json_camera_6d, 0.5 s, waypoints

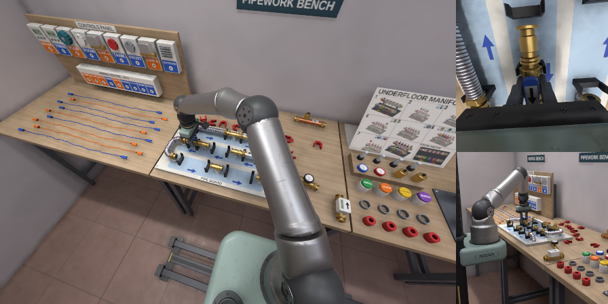R -173 -51 849, 0 59 81, -28 78 -56, 25. Base. Camera 708, 0 -59 -81
{"arm": {"position": [-0.173, -0.051, 0.849], "rotation": [0.961, 0.223, -0.162, -0.275, 0.779, -0.563], "gripper": 0.025}, "base": [0.000, 0.000, 0.000]}

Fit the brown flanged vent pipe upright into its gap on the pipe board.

{"arm": {"position": [-0.173, -0.061, 0.836], "rotation": [0.961, 0.223, -0.162, -0.275, 0.779, -0.563], "gripper": 0.035}, "base": [0.000, 0.000, 0.000]}
